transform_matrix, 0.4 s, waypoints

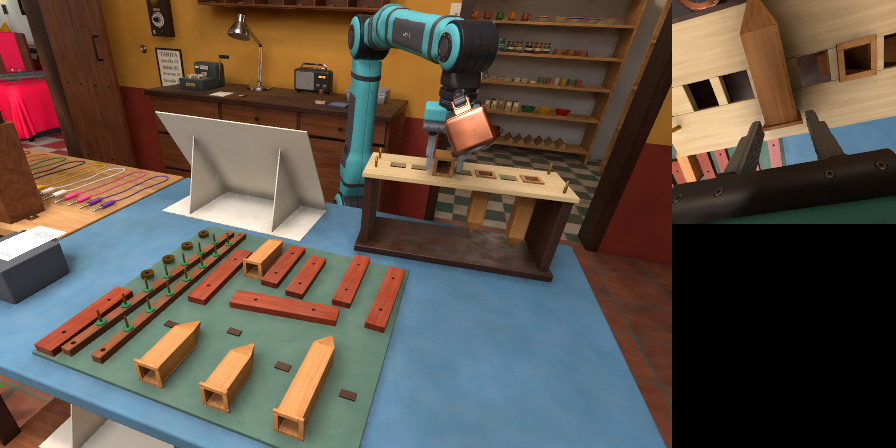R 604 161 1011, -11 2 -99, 20 98 0, 51. Base. Camera 1351 -55 1248, -88 -1 -47, -3 100 4
matrix: -0.975 0.198 -0.105 0.604 0.196 0.980 0.025 0.161 0.108 0.004 -0.994 1.011; gripper: 0.051
base: 0.000 0.000 0.000

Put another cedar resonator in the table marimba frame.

matrix: -0.974 0.198 -0.105 0.605 0.197 0.980 0.024 0.160 0.108 0.003 -0.994 1.011; gripper: 0.045
